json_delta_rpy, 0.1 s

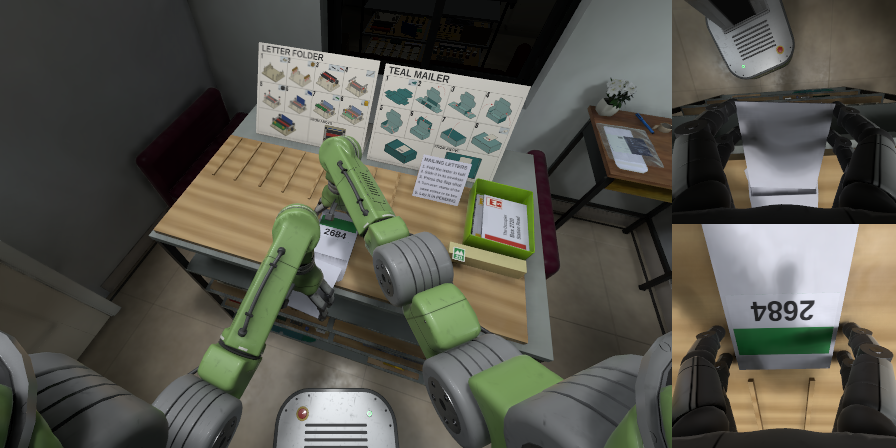R 592 -10 31, 0 0 -100, 30 95 0, 126, tips 18 -74 147, 18 74 146, -18 74 147, -18 -74 147. L 350 80 50, -15 4 -99, 39 92 -2, 100, tips 18 58 147, 18 -57 147, -18 -57 147, -18 58 147. Base. Head 0 55. Camera 105 1 716, 57 0 -82, 0 -100 0

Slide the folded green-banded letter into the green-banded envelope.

{"right": {"thumb": {"thumb_x": 0.0, "thumb_y": 1.9, "thumb_z": 0.1}, "index": {"index_x": 0.0, "index_y": -2.9, "index_z": 0.0}, "middle": {"middle_x": 0.0, "middle_y": -2.5, "middle_z": 0.7}, "ring": {"ring_x": 0.0, "ring_y": 2.5, "ring_z": 0.0}}, "left": {"position": {"x": 0.9, "y": -0.2, "z": -0.7}, "rotation": {"roll": 0.2, "pitch": 0.0, "yaw": 0.0}, "grip": 0.67}}
